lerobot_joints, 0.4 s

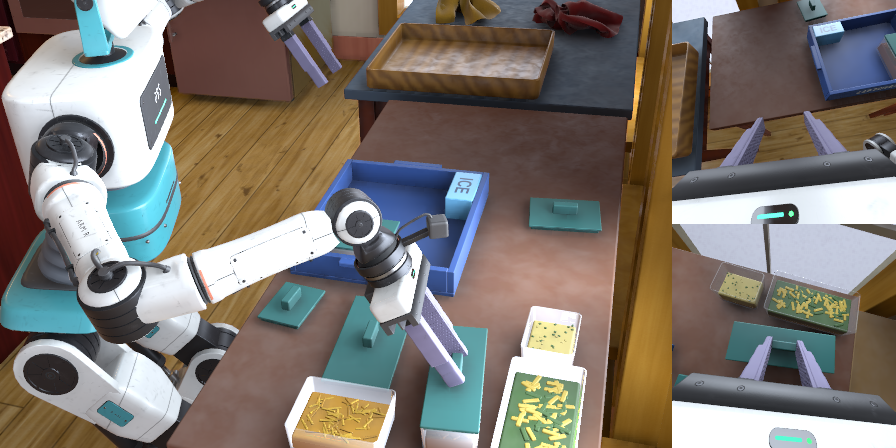R joints 72 65 -61 86 -113 76 29, 602 -466 73, 49 -10 -87, -19 -98 0, 43. L joints 64 93 -40 127 -83 75 17, 424 346 172, 52 -20 -83, -35 -94 1, 73. Torso joints 250. Base. Camera 496 -1321 839, -4 85 -53, 100 1 -6
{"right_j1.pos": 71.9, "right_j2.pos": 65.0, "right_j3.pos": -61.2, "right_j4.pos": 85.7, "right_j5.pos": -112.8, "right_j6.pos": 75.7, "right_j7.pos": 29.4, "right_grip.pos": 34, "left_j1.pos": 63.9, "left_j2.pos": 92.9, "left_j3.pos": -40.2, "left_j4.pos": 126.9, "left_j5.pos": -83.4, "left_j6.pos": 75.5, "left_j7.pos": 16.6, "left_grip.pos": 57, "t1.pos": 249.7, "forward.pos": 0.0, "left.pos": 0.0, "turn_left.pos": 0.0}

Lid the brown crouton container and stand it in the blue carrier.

{"right_j1.pos": 75.5, "right_j2.pos": 64.0, "right_j3.pos": -60.2, "right_j4.pos": 85.4, "right_j5.pos": -111.8, "right_j6.pos": 81.5, "right_j7.pos": 28.8, "right_grip.pos": 26, "left_j1.pos": 64.0, "left_j2.pos": 93.0, "left_j3.pos": -40.1, "left_j4.pos": 126.9, "left_j5.pos": -83.2, "left_j6.pos": 75.6, "left_j7.pos": 16.5, "left_grip.pos": 57, "t1.pos": 249.2, "forward.pos": 0.1, "left.pos": 0.0, "turn_left.pos": 0.0}
